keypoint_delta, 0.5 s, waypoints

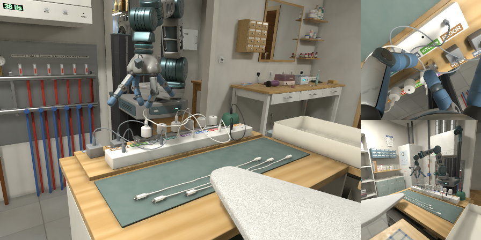R -114 173 800, 1 100 1, -69 0 72, 19, tips 0 -19 158, 124 0 138, 0 19 157, -124 0 138. Base. Camera 1180, 1 28 96, 100 -4 0

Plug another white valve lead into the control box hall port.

R525610334497499504497499490t500500499i500500500m500500500r500500500 B500500500
